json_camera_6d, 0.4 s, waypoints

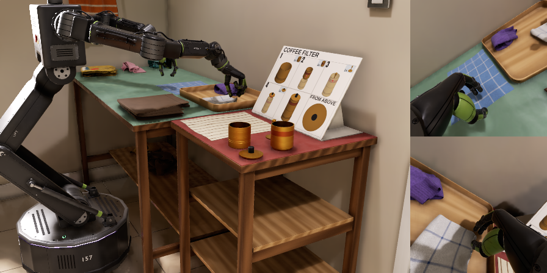R 130 -188 1866, 2 94 34, 96 -11 25, 19, tips 15 30 124, 24 64 126, 7 64 125, -10 40 65, -21 39 59. L -190 -318 2145, -4 99 14, -88 3 -48, 38, tips 15 -20 124, 24 -73 125, 6 -73 125, -10 -40 66, -21 -39 59. Base. Camera 1243, -1 -95 -31
{"right": {"position": [0.130, -0.188, 1.866], "rotation": [-0.270, -0.323, 0.907, 0.962, -0.115, 0.246], "gripper": 0.019, "thumb": [0.015, 0.030, 0.124], "index": [0.024, 0.064, 0.126], "middle": [0.007, 0.064, 0.125], "ring": [-0.010, 0.040, 0.065], "little": [-0.021, 0.039, 0.059]}, "left": {"position": [-0.190, -0.318, 2.145], "rotation": [0.475, 0.143, -0.868, -0.879, 0.027, -0.476], "gripper": 0.038, "thumb": [0.015, -0.020, 0.124], "index": [0.024, -0.073, 0.125], "middle": [0.006, -0.073, 0.125], "ring": [-0.010, -0.040, 0.066], "little": [-0.021, -0.039, 0.059]}, "base": [0.000, 0.000, 0.000]}

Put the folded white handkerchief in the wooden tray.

{"right": {"position": [0.108, -0.191, 1.836], "rotation": [-0.411, -0.305, 0.859, 0.911, -0.160, 0.379], "gripper": 0.029, "thumb": [0.015, 0.025, 0.125], "index": [0.024, 0.069, 0.126], "middle": [0.007, 0.069, 0.126], "ring": [-0.010, 0.040, 0.065], "little": [-0.021, 0.040, 0.060]}, "left": {"position": [-0.190, -0.318, 2.144], "rotation": [0.475, 0.143, -0.868, -0.879, 0.027, -0.477], "gripper": 0.038, "thumb": [0.015, -0.021, 0.124], "index": [0.024, -0.073, 0.125], "middle": [0.006, -0.073, 0.125], "ring": [-0.010, -0.040, 0.066], "little": [-0.021, -0.039, 0.059]}, "base": [0.000, 0.000, 0.000]}
